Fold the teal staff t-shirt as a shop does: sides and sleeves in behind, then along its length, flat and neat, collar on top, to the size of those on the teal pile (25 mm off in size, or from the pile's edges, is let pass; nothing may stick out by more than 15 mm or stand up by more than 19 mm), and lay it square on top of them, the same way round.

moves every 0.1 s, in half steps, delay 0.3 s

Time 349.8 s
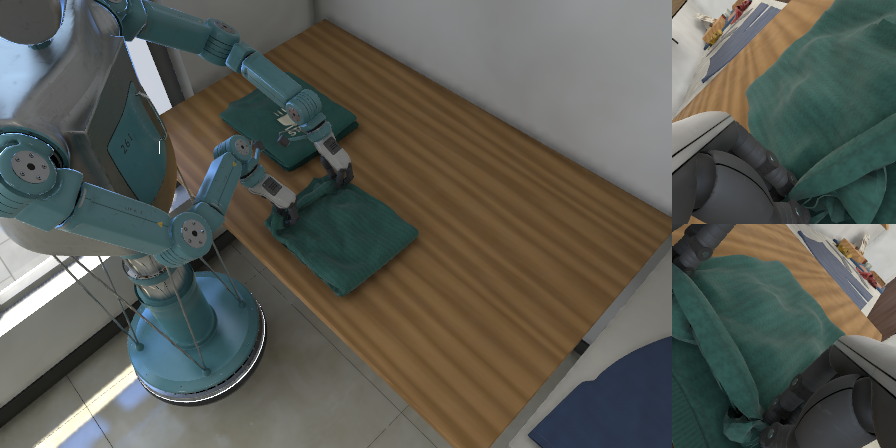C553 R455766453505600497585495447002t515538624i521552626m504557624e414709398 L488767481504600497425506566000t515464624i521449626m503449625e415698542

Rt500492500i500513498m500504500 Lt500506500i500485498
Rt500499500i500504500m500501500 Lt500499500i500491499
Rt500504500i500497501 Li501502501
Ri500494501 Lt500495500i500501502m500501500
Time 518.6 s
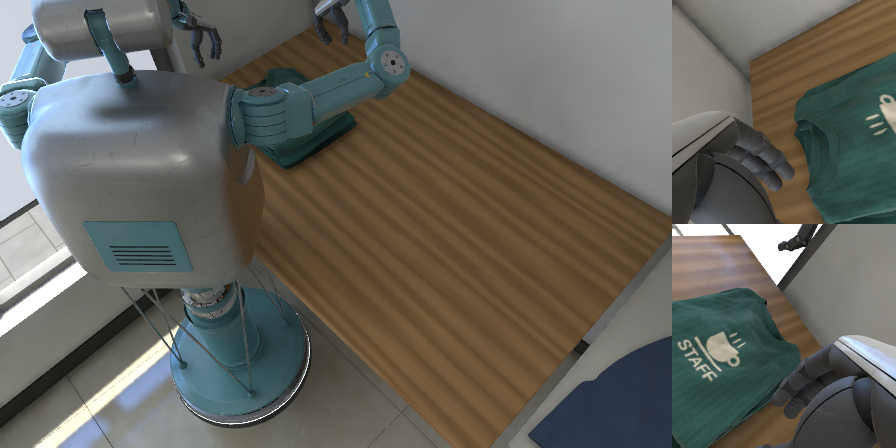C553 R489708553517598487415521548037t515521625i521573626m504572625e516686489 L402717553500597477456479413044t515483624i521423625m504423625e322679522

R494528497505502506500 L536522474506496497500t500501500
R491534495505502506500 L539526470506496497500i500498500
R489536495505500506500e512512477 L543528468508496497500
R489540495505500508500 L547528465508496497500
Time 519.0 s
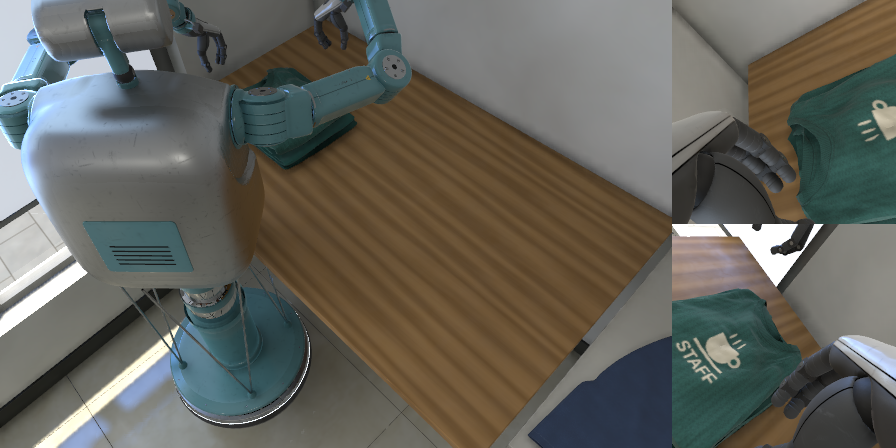C553 R488712553513598489414517548037t515521625i521573626m504572625e518689486 L408721549502598480457483411038t515479624i521426625m504425625e325682522

R489542495507500507500 L549530463508496497500
R489544495507502509500 L550532461510496495500
R489544495507502509500 L552534461510494495500e546516498
R489546495507502507500 L554534461510494495500
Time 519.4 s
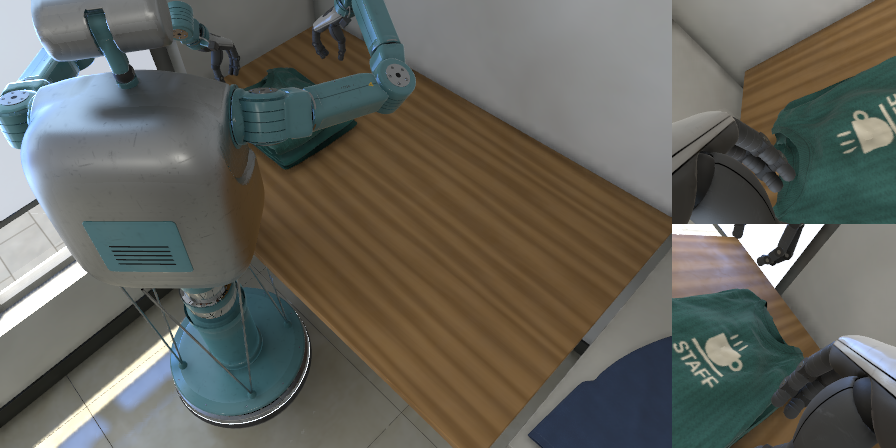C553 R485721552508599493414510549037t515521625i521573626m504572625e520692481 L419728541505599486460489409042t515481624i521425625m504425625e332686522

R489546495507502507500 L554532461510494497500
R489546495505500508500 L552532461508496497500
R489544495505500508500 L551532463508496497500
R489540495505502508500 L549530463508496495500
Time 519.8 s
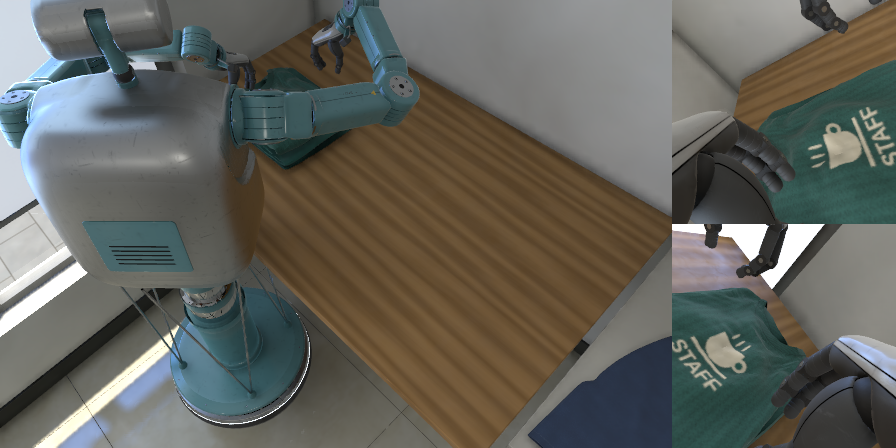C553 R483730551503600497414504551037t515521625i521573626m504572625e521696476 L429734534508599493463496407042t515481624i521425625m504425625e343690521

R491538495507502507500 L545528466508496495500
R491534495507500507500 L541526468508496497500
R492532497505500506500 L537524472508496497500
R494528497503500506500 L532520477506496497500e534532479
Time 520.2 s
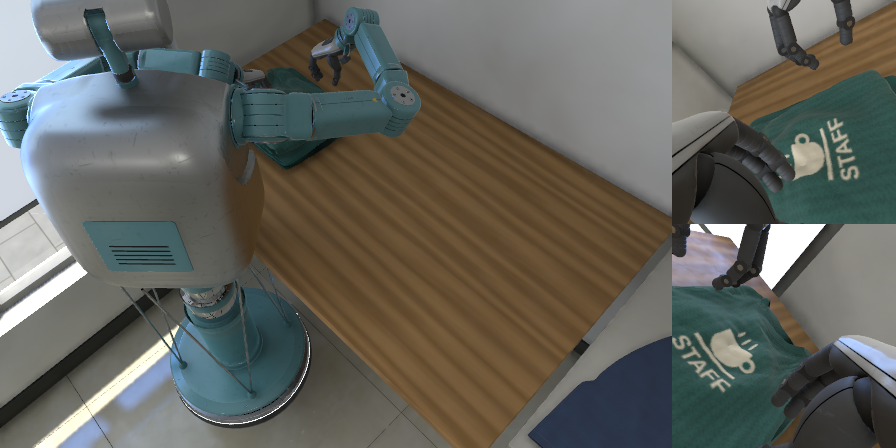C553 R480738550498600501414497552037t515521625i521573626m504572625e522699472 L439740527510599498466502406042t515481624i521425625m504425625e353694519

R494526497502500504500 L526518481504498498500e526534479
R496522498 L515520489e514528483
R498522500 L506522495502500500500e505524487
R500526500 L500526500e499530486
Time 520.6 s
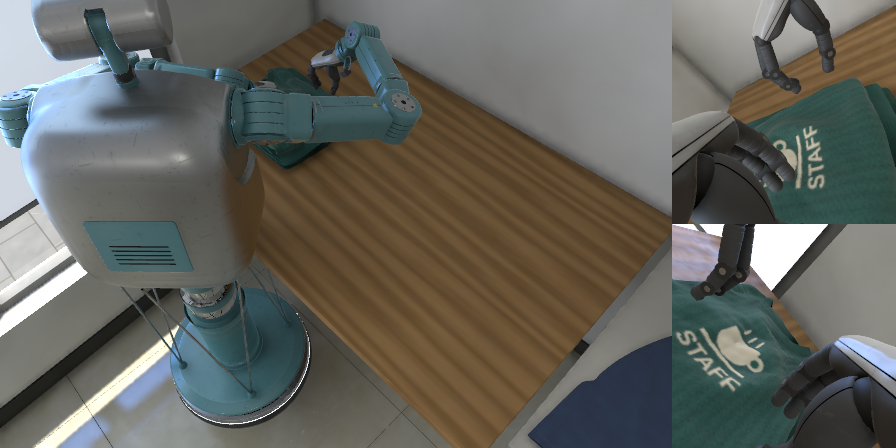C553 R479745550494600504414493551037t515521625i521573626m504572625e522702470 L447745521512599503468506405042t515481624i521425625m504425625e361700515

R500530500 L500530500e497532486
R500534500 L500532500e494534484
R500536500 L500536500e496538480
R500536500 L500536500e496534482
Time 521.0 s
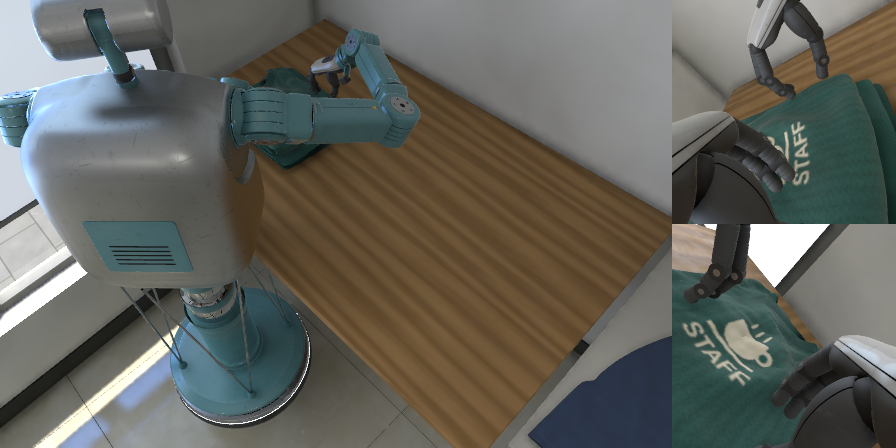C553 R479750550494600504414493551037t515521625i521573626m504572625e521704469 L447750521512599503468507405042t515481624i521425625m504425625e361706512

R500532500 L500532500e496530482
R500528500 L500528500e496528482
R500522500 L500522500e496524484
R500514498 L498514500
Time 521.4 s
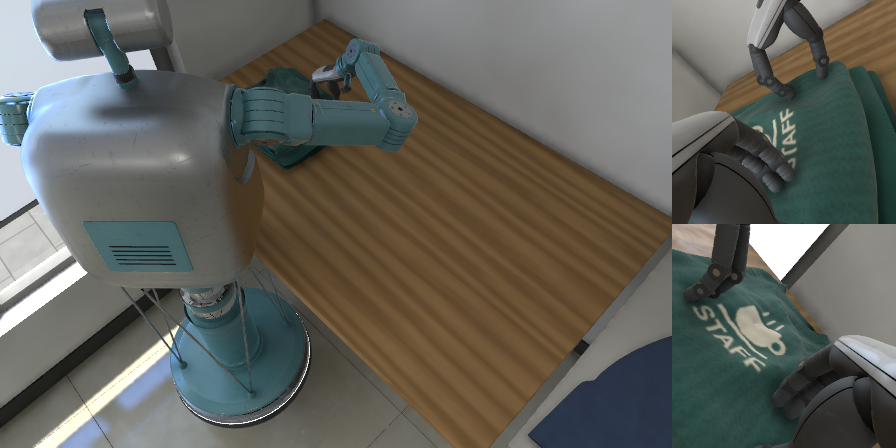C553 R479757550494600504414493551037t515521625i521573626m504572625e520706469 L447757521512599503468507405042t515481624i521425625m504425625e360713508

Rt500501500 L498506500
R500502500
Ri500499500
hold
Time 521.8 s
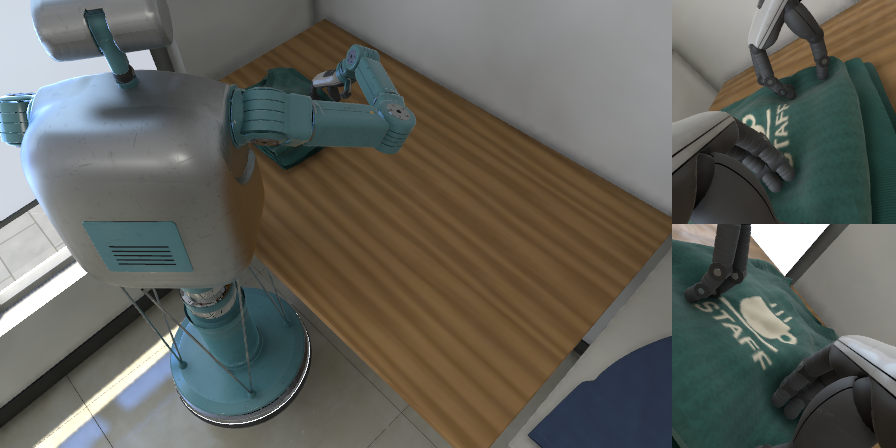C553 R479760549494600504414493551036t515521625i521573626m504572625e520708469 L447760521512599503468507406041t515481624i521425625m504425625e360716506

Lt500501500
hold
R502500500i501500500 L502502500
R504502498t501500499 L504502498
R504502496 L506502495
R504502496t501499499i500500499 L505502493t500501501
R506502495m500501499 L505502493
R507504493t500499500 L507502493
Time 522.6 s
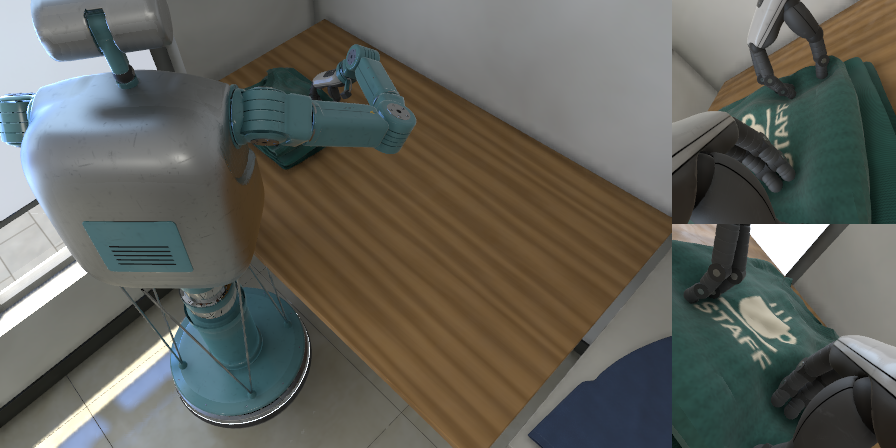C553 R479760549494600504414493551035t515522624i522572626m504572625e520707469 L447760521512599503468507405042t515481624i521425625m504425625e360716506

R507504493t500497501i500501500 L507502491t500501500
R507502493t500505500i499496500m500497500 L507502491
R507502493t501514497i499490498m500494499 L507502493
R505502493t502523494i499485497m500491498 L509502493
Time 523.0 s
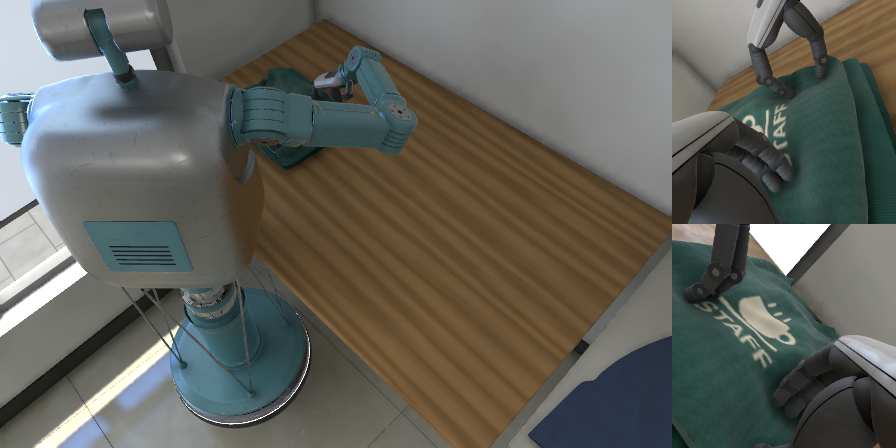C553 R480760548494600504414493551036t515522623i521573625m504573625e520707467 L448760520512599503468507405042t515482625i521425625m504425625e362716505

R505502493t501516496i500489498 L509502491m500500501
R505502493t500504500i500497500m500496500 L507502493
R504502496t499495502i500502501m500498501 L505502493
R504502496t499493503 L504502496
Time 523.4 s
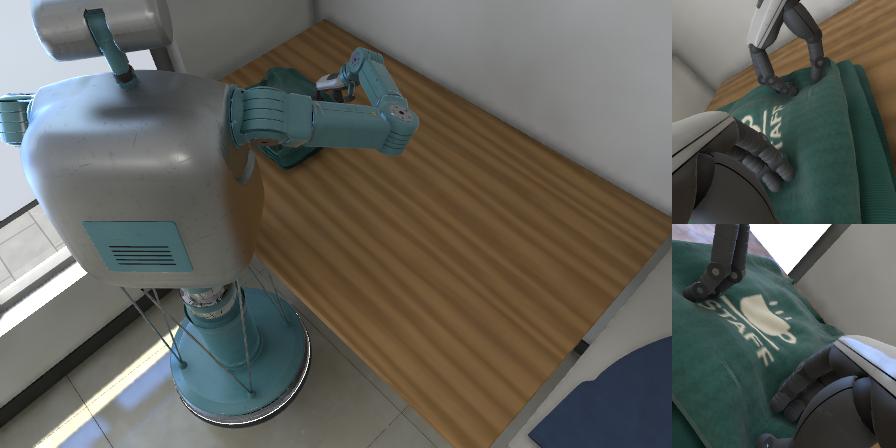C553 R481760547494600504415493551008t517540620i520560623m504566623e521706466 L450760518512599504468507406042t515482625i521425625m504424625e363717504

Rt499493503i500503502
L502502498t501501500m500500499
Rt500496501
Rt500497501m500498501
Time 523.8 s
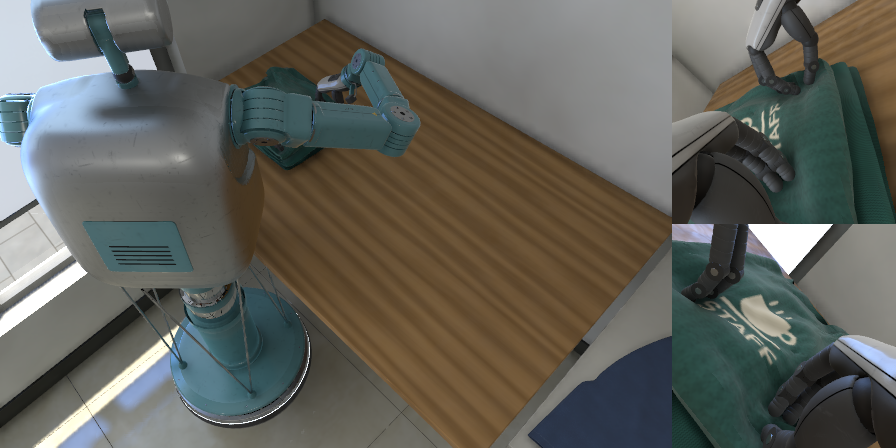C553 R482761546494600504414493551013t516535622i521562624m504564624e522706465 L451761517512599504468507405042t514482625i521425625m504424626e364717503

hold
Rt500497501 Lt502501500m500501500
Li501500500
hold
hold
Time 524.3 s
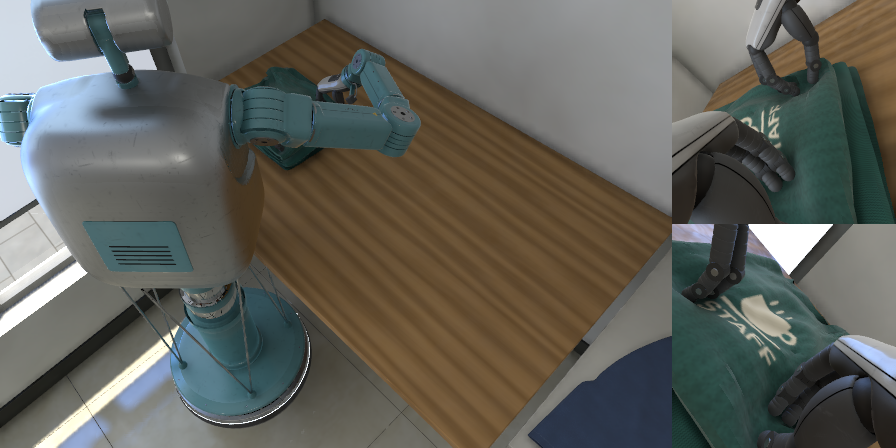C553 R482761546494600504414493551016t515532624i521563625m504563625e522706465 L451761517512599503468507406042t515481624i521425625m504425625e364717503

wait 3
R502498498t500497501i501502501m500501500 L502498498t501503500i500499500m500499500
R504494498t500492501i501506501m500506500 L504494498i500498500
R506492495t500487501i500511500m500511500 L504490498
R504490496t500487501i500511500m500512500 L504490498
R502490496t500489500 L504490498
R502488498t500492500i500504500 L502488498i500501500
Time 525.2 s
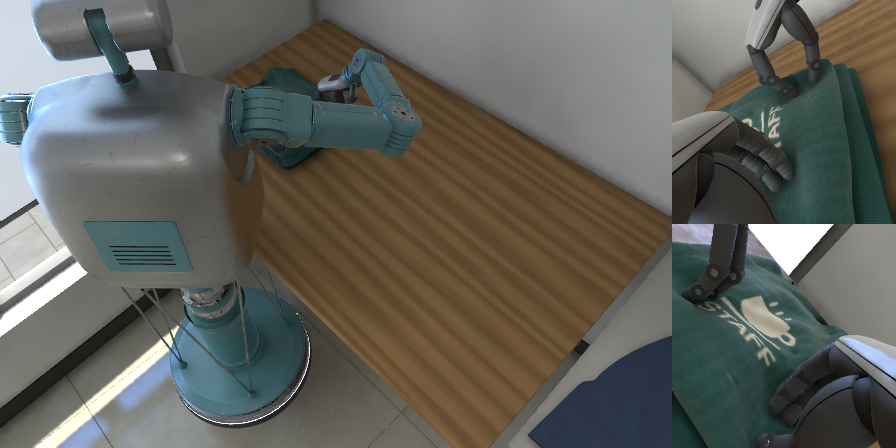C553 R483760545494600504414493551026t515527624i521568626m504568625e522705465 L451760516512599503468507406045t516484624i522423625m504424625e365716503

R502478500 L502478498t500499500
R502466500t500499500 L500468500
R500460500t500502500 L500460500t499499500
R500460500 L500460500
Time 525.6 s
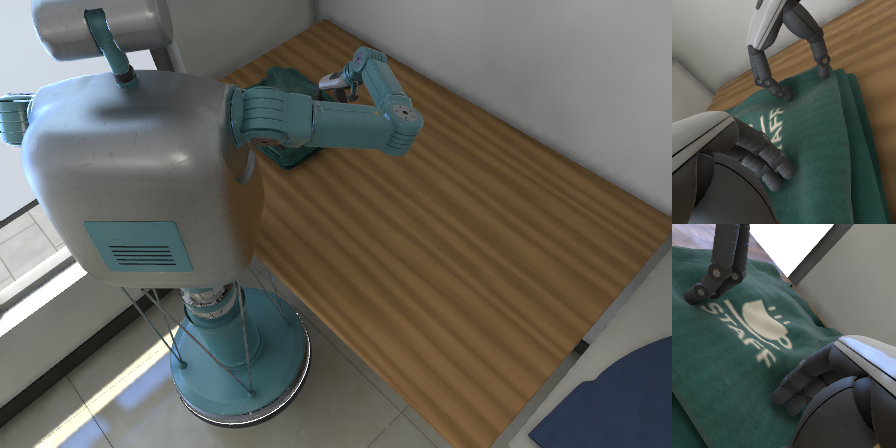C553 R483756545494600504414493551046t515515625i521576626m504576625e523704464 L452756516512599503468507406045t516484624i522424625m504424625e365716504

R500460500 L500460500e505480512
R502460500 L500460500e503478514
R502464502 L492466499496498498500e498476516
R504466504498500496500 L485470495492496497500e490474521
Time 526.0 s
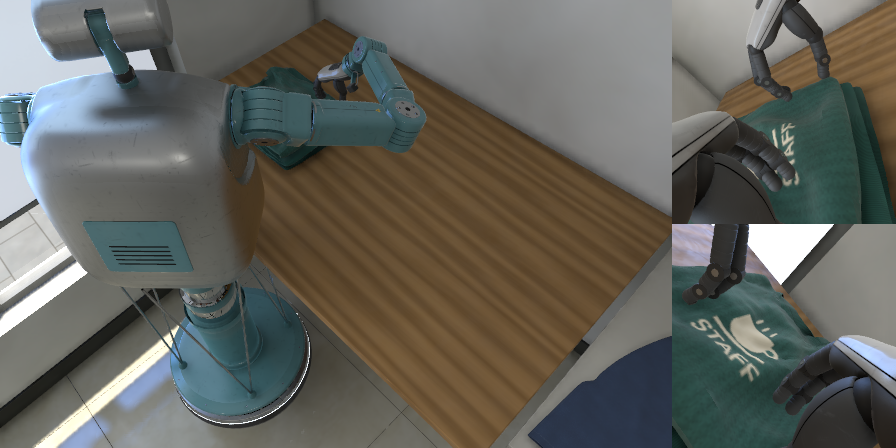C553 R483748545494600504415493551044t515517625i521576626m504577625e525701464 L452748516512599503468507406044t515483624i522424625m504424625e366713505

R507464505495500494500 L480470496487492495500e482470526
R509460507493500493500 L477466494485492493500e478470526
R511456507493498493500 L473460493483492492500e474468527
R511450507493498491500 L469458491481490492500e470466527
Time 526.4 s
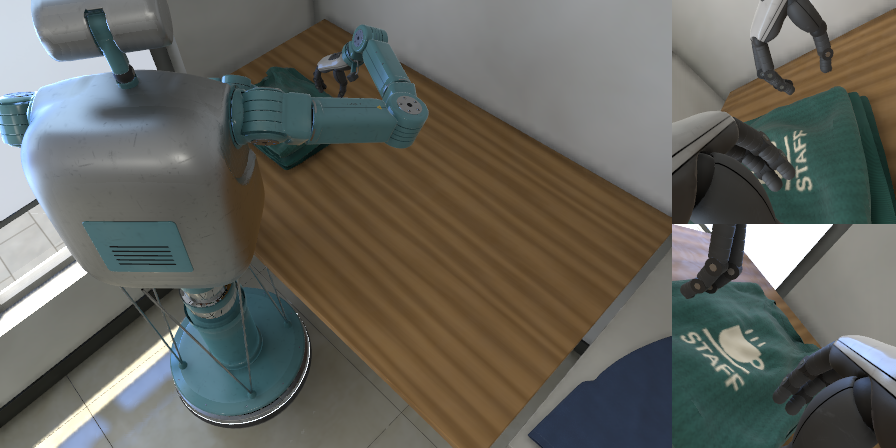C553 R484740545496600502414496551044t515517625i521576626m504577625e525698465 L449741515515599498472502404044t515483624i522424625m504424625e365707510

R511446509493498491500 L469454491479490492500e470460527
R511444509493498489500 L469452491479490492500e466454527
R513444509491500489500 L467450491479490492500e464450528
R511442509491500491500 L465452489479490490500e460446526
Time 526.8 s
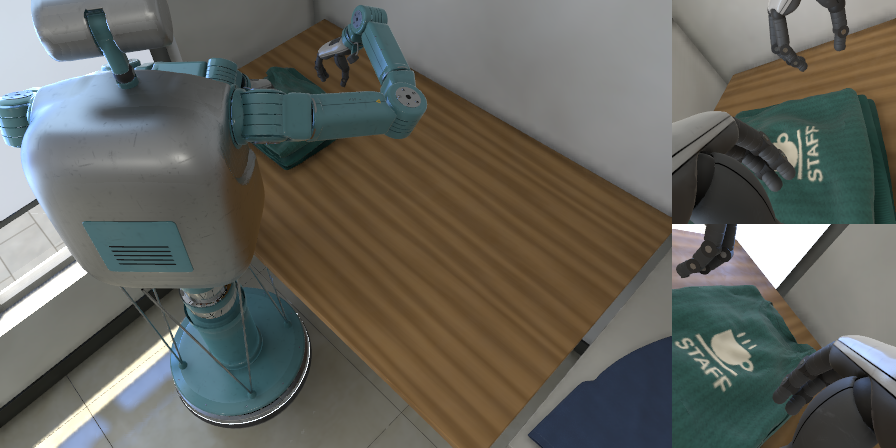C553 R487731546502600498414503550044t515517625i521576626m504577625e524695471 L444733513521597487477492403044t515483624i522424625m504424625e359700515

R511446509493498491500 L467454489479490492500e458450524
R511448509493498491500 L469454491479490492500e464458518
R511452507493498491500 L473458491481492494500e469478511
R509456507493500493500 L475462492483492494500e472492505
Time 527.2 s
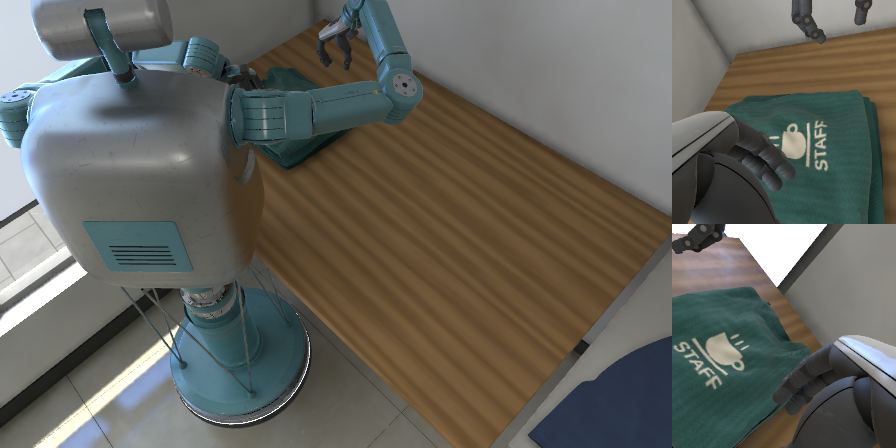C553 R489719548509599492414512549044t515517625i521576626m504577625e522691478 L437723510529593475483479404044t515483624i522424625m504424625e351690520

R509462505495500492500 L477470494485494493500e476498502
R506470503495500494500 L483476494489496495500
R504484502498498496500 L490486497494496499500
R502494502
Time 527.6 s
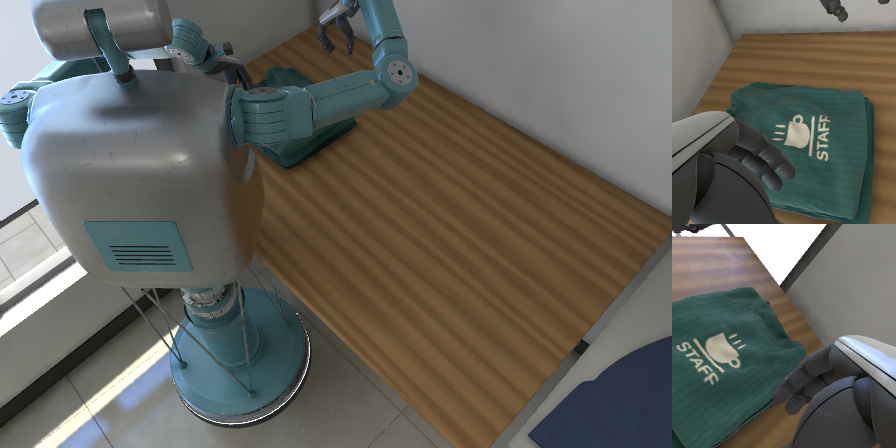C553 R492710549515598488415519548044t515517625i521576626m504577625e520687484 L432714508535587466487468406044t515483624i522424625m504424625e345686522

hold
hold
hold
Re495508507
Re489520509
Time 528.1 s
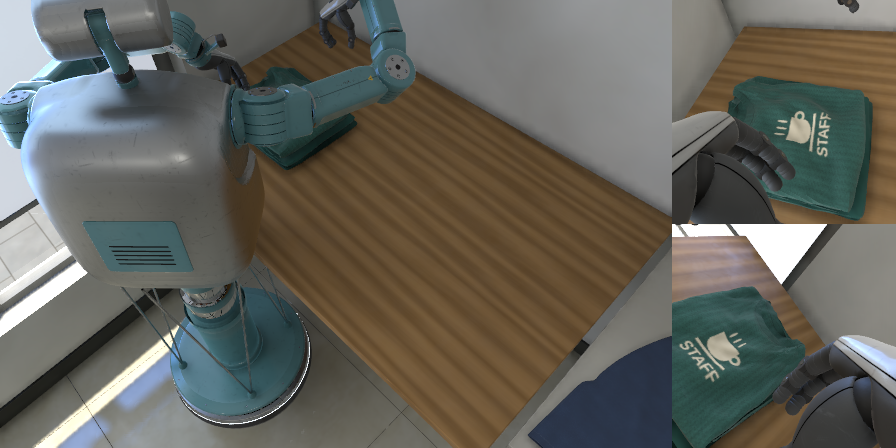C553 R492707550517598487414521547044t515517625i521576626m504577625e519686485 L431713508536586464489466407044t515483624i522424625m504424625e344686522

Re483528514
Re481530514
R500504498502502502500
R497510490505504506500
R496518482507504509500
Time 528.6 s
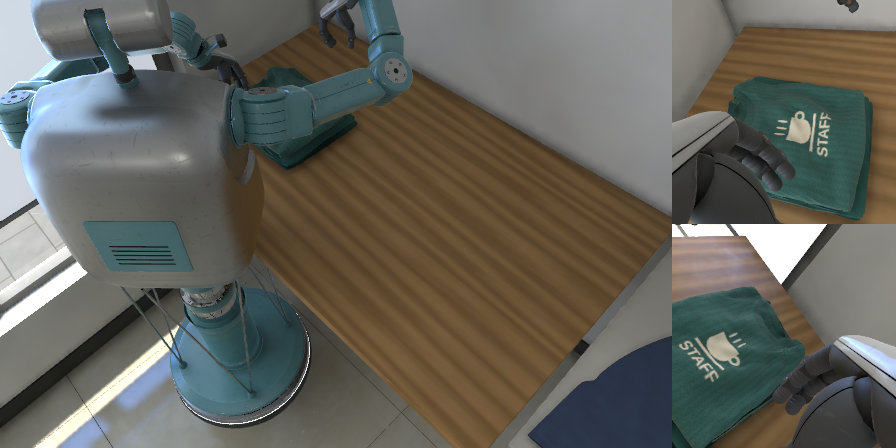C553 R492707550516598487414521547044t515517625i521576626m504577625e516691487 L431713508536586464489466407044t515483624i522424625m504424625e344686522

R494524478509504511500
R494526476511506513500
R493528473513506515500
R493532469514506517500
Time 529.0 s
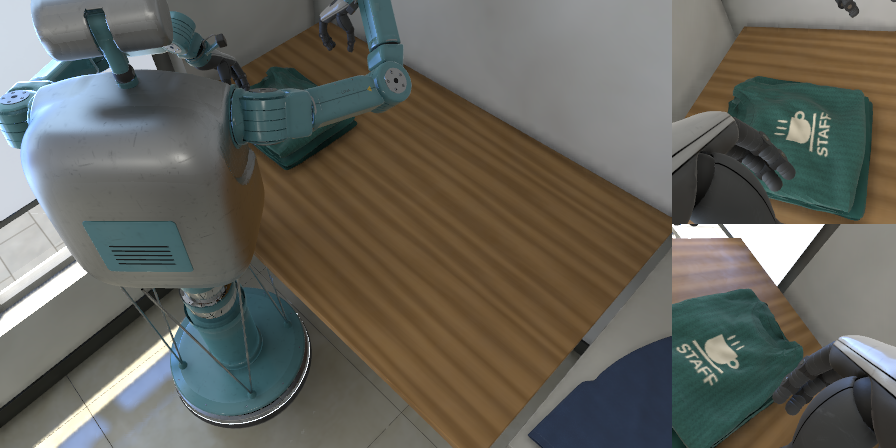C553 R492710547512599490415515550044t515517625i521576626m504577625e519695482 L431713508536586464489466407044t515483624i522424625m504424625e344686522

R491536467514506519500
R491538467516508521500
R491538465516508521500
R488540463516508521500
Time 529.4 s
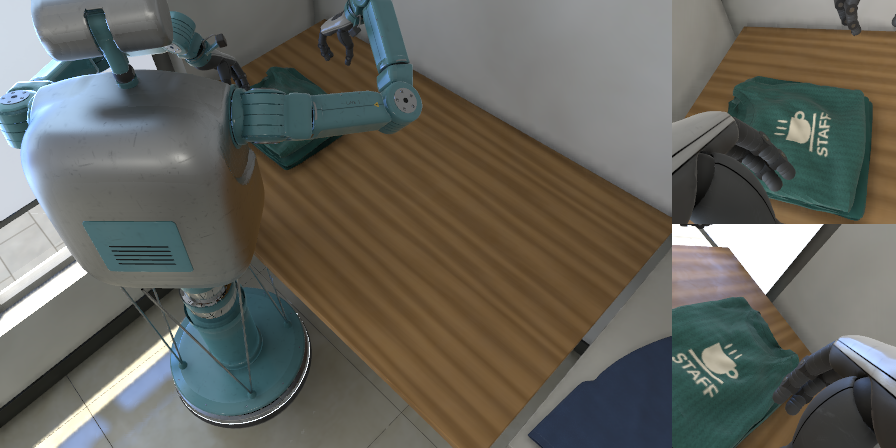C553 R489717541499600501417499555044t515517625i521576626m504577625e524699467 L431713508536586464489466407044t515483624i522424625m504424625e344686522

R488544463516508521500
R488546461518508522500
R490546461518508522500
R490544461516510521500
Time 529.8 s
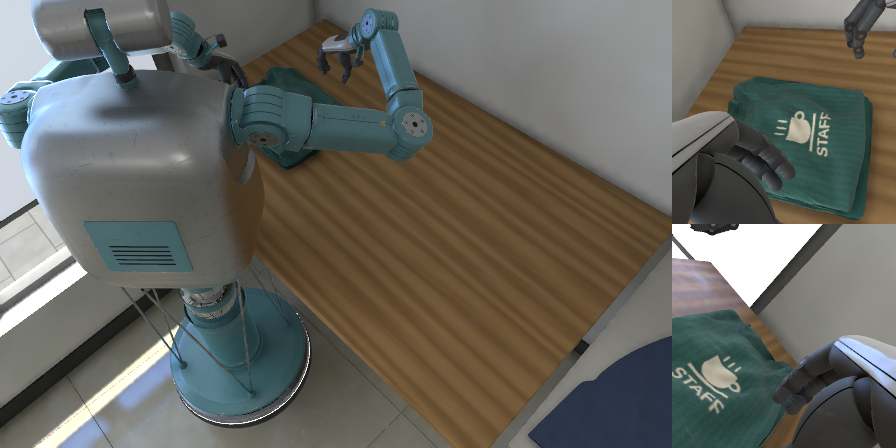C553 R486725534485598514421480558044t515517625i521576626m504577625e526703449 L431713508536586464489466407044t515483624i522424625m504424625e344686522

R490544461516510521500
R490542463516508521500
R491542465516508519500
R491540467516508517500
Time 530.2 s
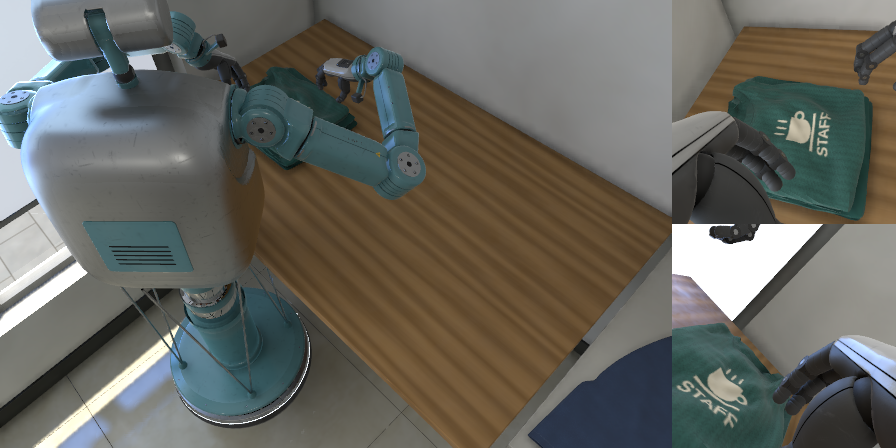C553 R484734527471592528430460560044t515517625i521576626m504577625e518717433 L431713508536586464489466407044t515483624i522424625m504424625e344686522

R491536467514506517500
R491534471512506517500
R492532475511506515500
R492528477511506513500
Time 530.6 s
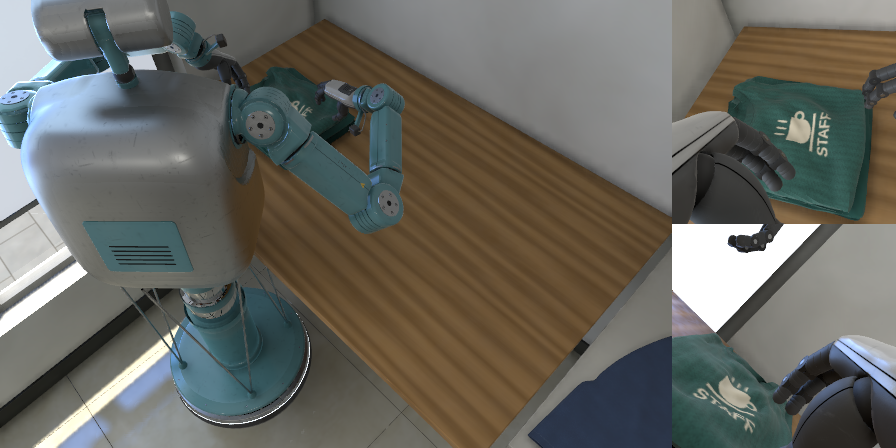C553 R481742520462583540440445558044t515517625i521576626m504577625e505728421 L431713508536586464489466407044t515483624i522424625m504424625e344686522

R492524479509504511500
R493522487507502507500
R494518499
R491516509500500502500
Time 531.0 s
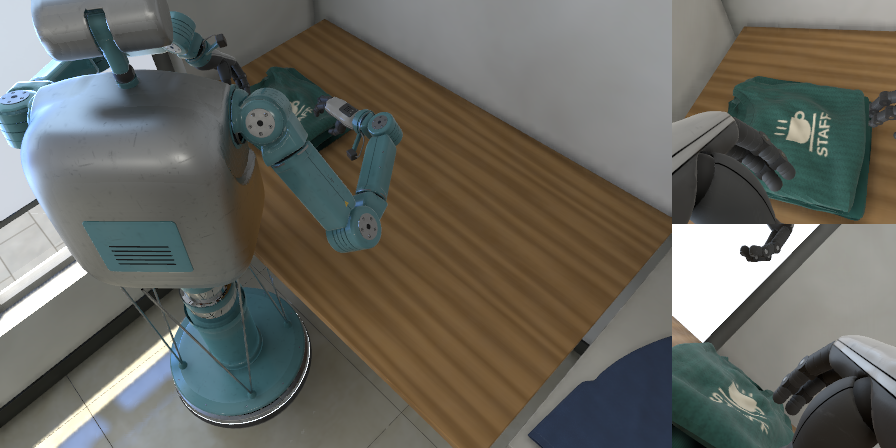C553 R480747515456576548448435555044t515517625i521576626m504577625e494733415 L431713508536586464489466407044t515483624i522424625m504424625e344686522

R487520513
R485522515
R487522515
R489522513
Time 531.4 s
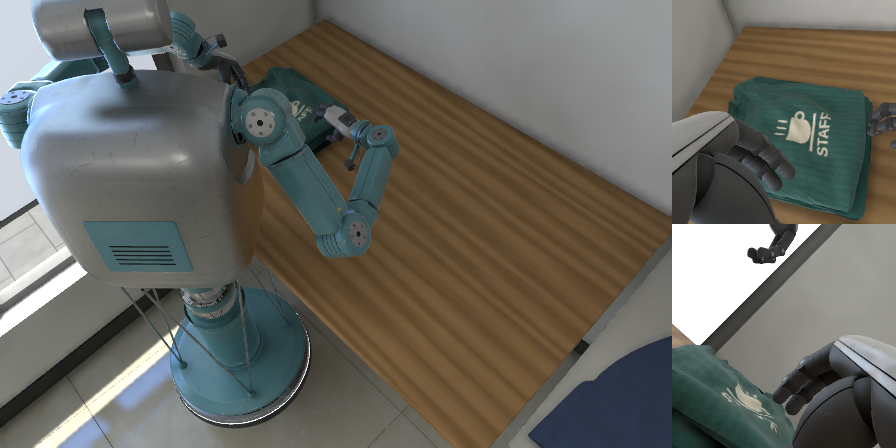C553 R478750516454574549449433554044t515517625i521576626m504577625e491735415 L431713508536586464489466407044t515483624i522424625m504424625e344686522

R489520511
R491514509
hold
hold
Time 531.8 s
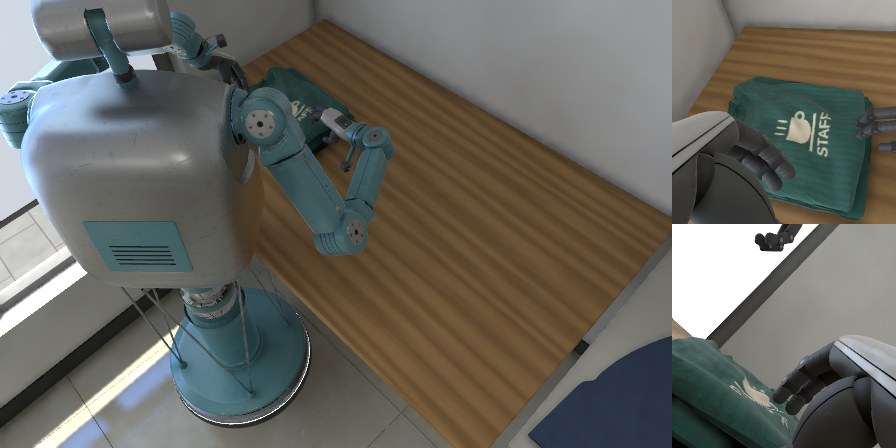C553 R475756519454574549449433554044t515517625i521576626m504577625e490736418 L431713508536586464489466407044t515483624i522424625m504424625e344686522

hold
R496500504
R493502509502500502500
R491502511
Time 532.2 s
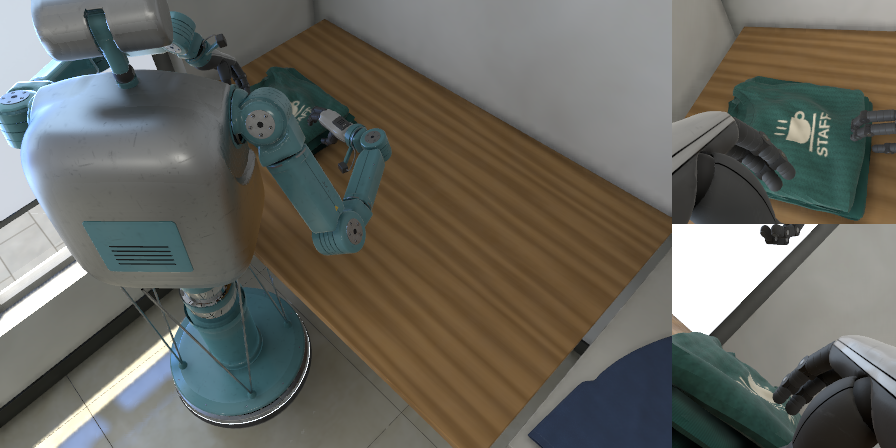C553 R474756520454574549449433555044t515517625i521576626m504577625e490737418 L431713508536586464489466407044t515483624i522424625m504424625e344686522

R491502509502500502500
R489502509502500502500
R489504511502500502500
R491502511502500502500
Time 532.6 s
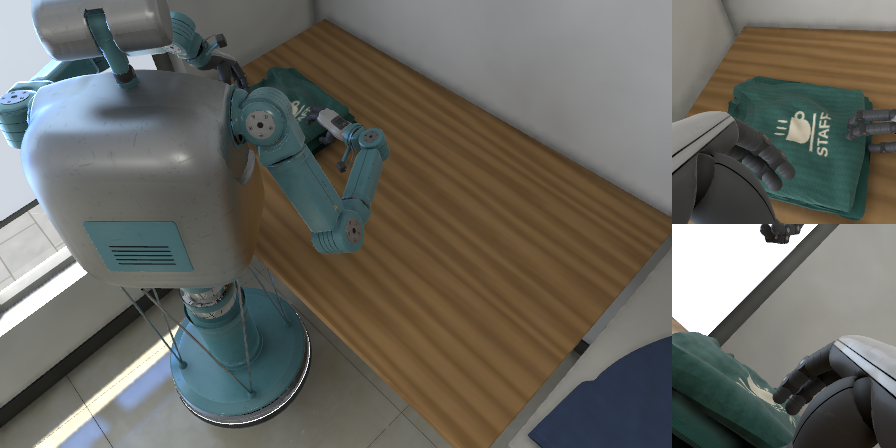C553 R473757522454573550450432554044t515517625i521576626m504577625e489738420 L431713508536586464489466407044t515483624i522424625m504424625e344686522

R491500511
R491500511
R489500511502500502500
R489500511
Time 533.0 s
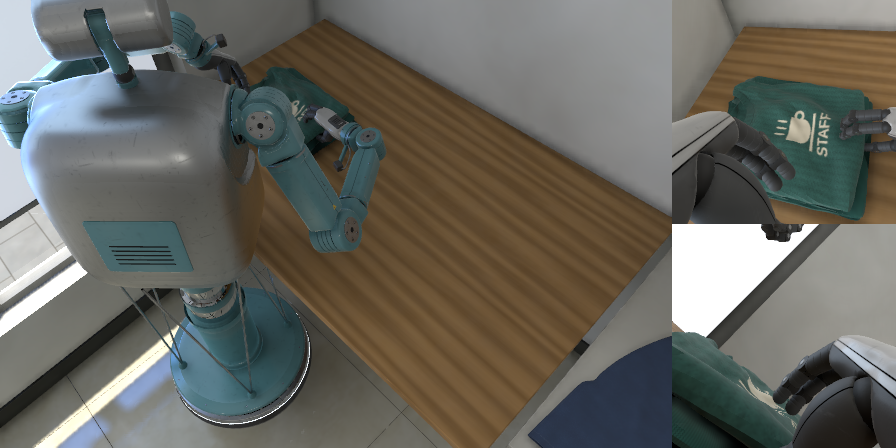C553 R471757524453572551451431553044t515517625i521576626m504577625e487739422 L431713508536586464489466407044t515483624i522424625m504424625e344686522

R489500511
R491500511
R491500511
hold
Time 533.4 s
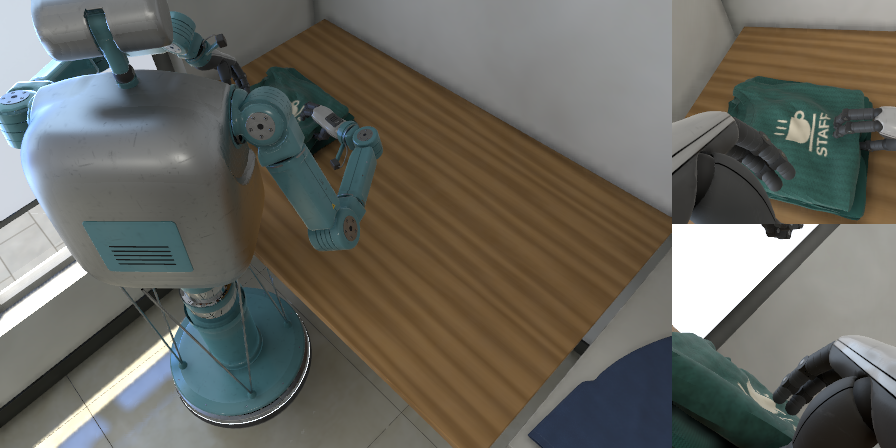C553 R468757526452571551452430552044t515517625i521576626m504577625e487740423 L431713508536586464489466407044t515483624i522424625m504424625e344686522

hold
hold
R500498500502500502500t499500499
R500494500504500504500
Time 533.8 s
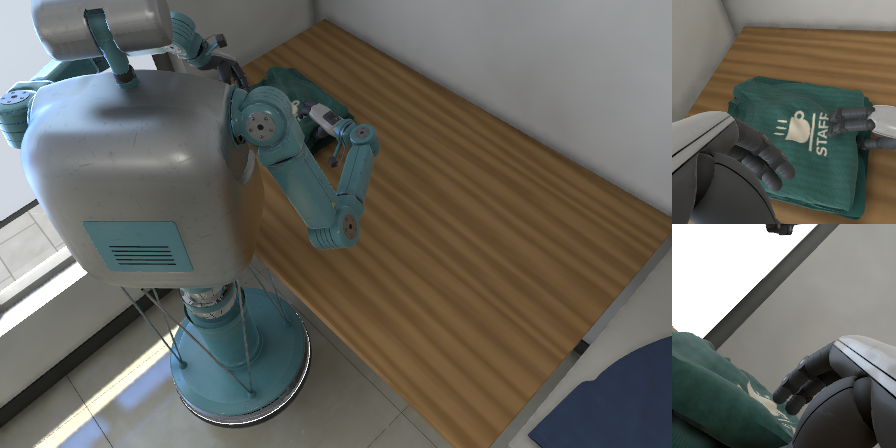C553 R467757528452571551451430552044t515517625i521576626m504577625e486740424 L431713508536586464489466407044t515483624i522424625m504424625e344686522

R500490500507500505500
R500488498507500505500
R500488498507500505500t500500501
R502488500507500505500
R502490500505500506500
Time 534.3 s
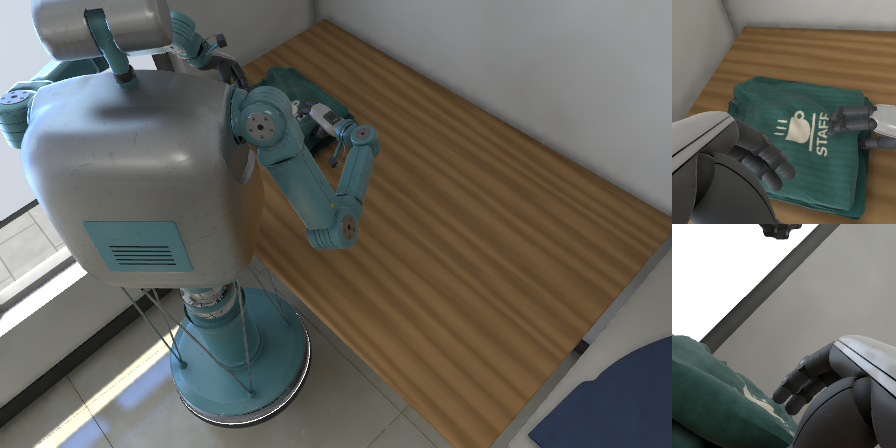C553 R467755528450568554454427550044t515517624i521576626m504577625e485741424 L431713508536586464489466407044t515483624i522424625m504424625e344686522

R500492500505500506500
hold
R500498500
hold
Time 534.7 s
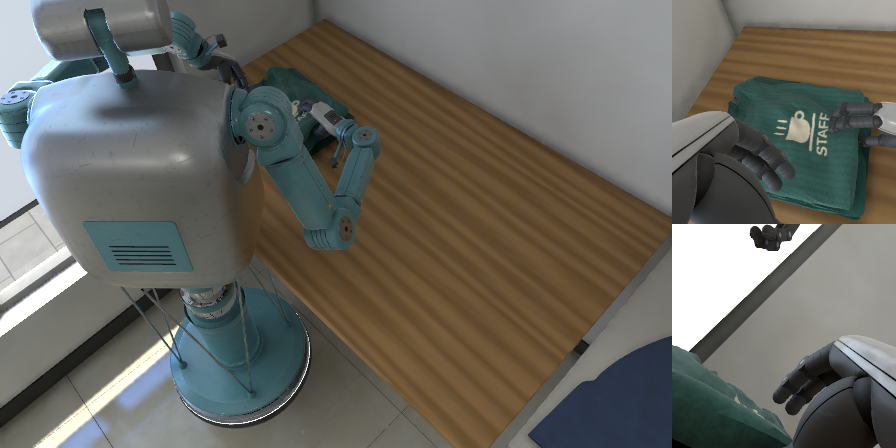C553 R467753527448564556456423547045t515517625i521576626m504577625e484741424 L431713508536586464489466407044t515483624i522424625m504424625e344686522

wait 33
Rt501501500i500499500m500499500
R500502500t501506500i500495500m500495500
R502502498502500502500
R502502498t500506500i500495500m500495500
R502502498502500504500t500505500i500494500m500495500
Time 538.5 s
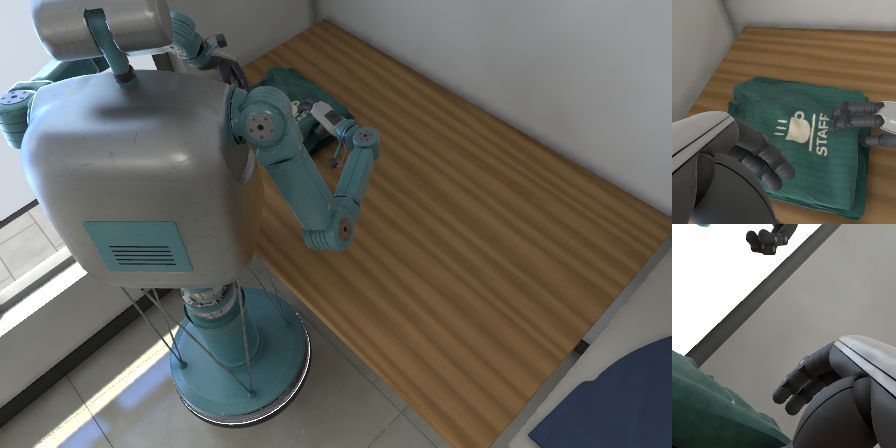C553 R467752527447563557457422546042t515518625i521575626m504575625e483741425 L431713508536586464489466407044t515483624i522424625m504424625e344686522

R502504498t500505500i500495500m500495500
R502504498502500502500t500505500i500494500m500495500
R502504498504500502500t500506500i500494500m500495500
R502502498t500506500i500494500m500495500
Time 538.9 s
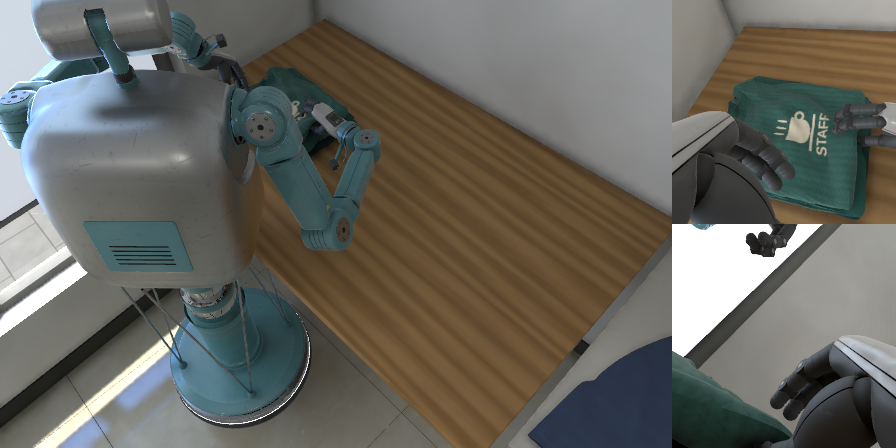C553 R468753527446561558459421545027t515525625i521567626m504568625e482742425 L431713508536586464489466407044t515483624i522424625m504424625e344686522

R502502498502500502500t500506500i500494500m500495500
R502504498502500502500t500506500i500494500m500495500
R502504500502500504500t500506500i500494500m500495500
R502502500502500504500t500506500i500494500m500494500
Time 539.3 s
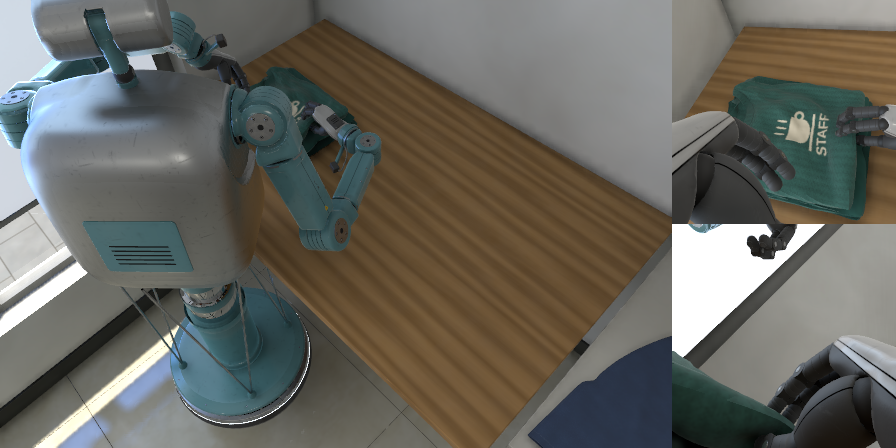C553 R468754526445559559460419543015t515532625i521560626m504562626e481742425 L431713508536586464489466407044t515483624i522424625m504424625e344686522

R502502498t500507500i500494500m500494500
R502504498502500502500t500507499i500493499m500494499
R502504498502500502500t500509499i500492498m500494499
R502504500504500502500t500507499i500492498m500494500
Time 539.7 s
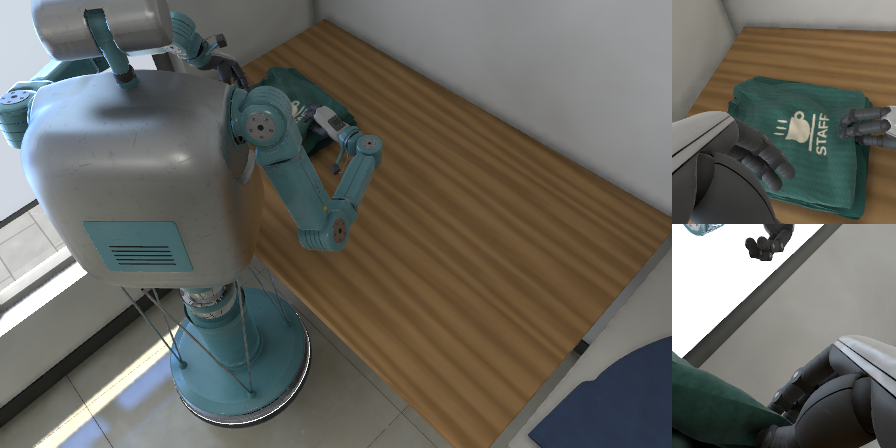C553 R468754526444557560461418542005t515536625i521555626m504556626e481743425 L431713508536586464489466407044t515483624i522424625m504424625e344686522

R502504498502500502500t500506498i500497499
R500504498502500504500i499497499m500493499
Rt501519494i498489496m500495497
R500500500502500502500t503532488i498482493m501492495
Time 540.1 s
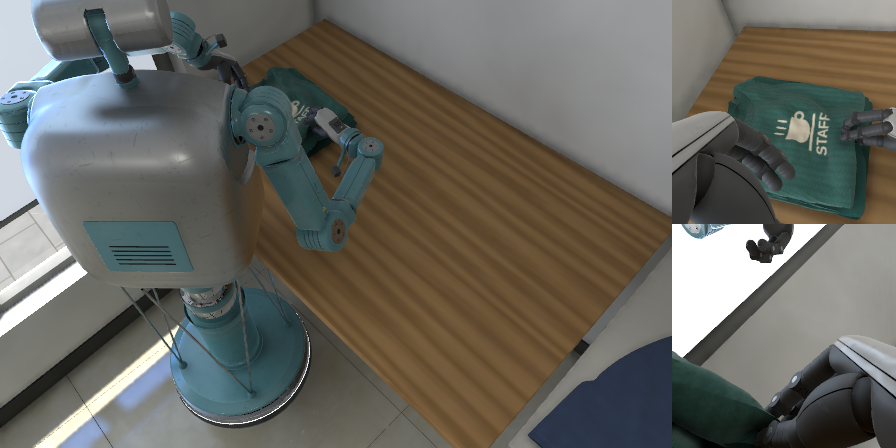C553 R469755526443555561463416540002t515535626i522552626m504552627e480743425 L431713508536586464489466407044t515483624i522424625m504424625e344686522

Rt504542481i497476488m501490493
hold
hold
hold
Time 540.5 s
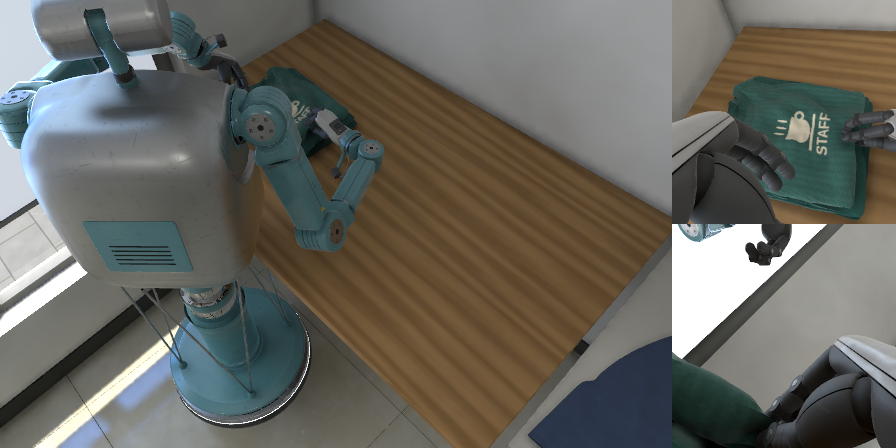C553 R469755526442553562464415539000t515536626i520552626m504551626e479743426 L431713508536586464489466407044t515483624i522424625m504424625e344686522

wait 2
R502500498
R506500495
R507498493
R507498491
R509498491
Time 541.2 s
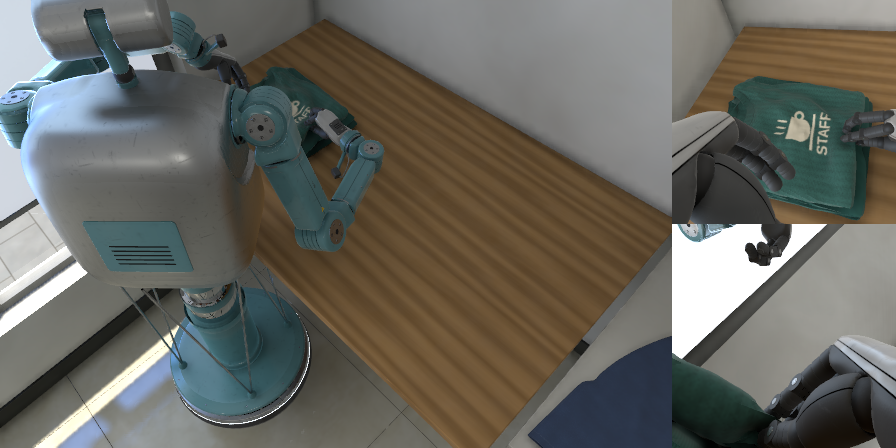C553 R469755526442553562464415539000t515536626i522552626m503551626e479743425 L431713508536586464489466407044t515483624i522424625m504424625e344686522

R509498489
R511496489
R511496489
R511496489
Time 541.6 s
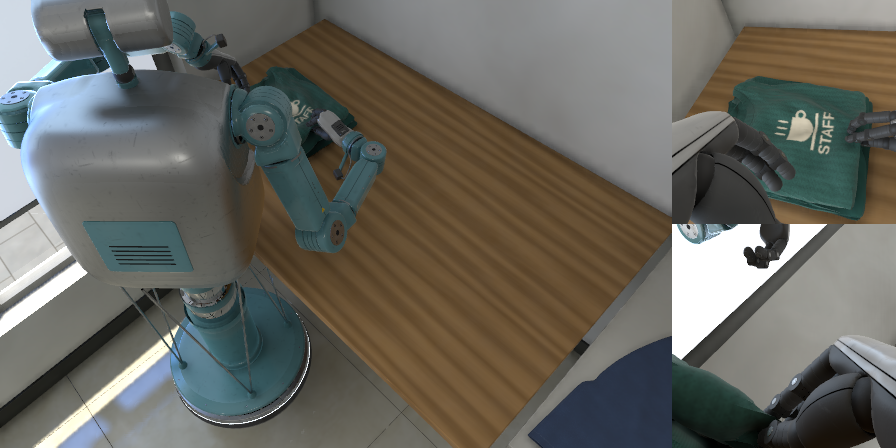C553 R471755524442553562464415539000t515536626i522552626m503551626e480743424 L431713508536586464489466407044t515483624i522424625m504424625e344686522

R511498487
R511498487e509494489
R511496489
R509496491
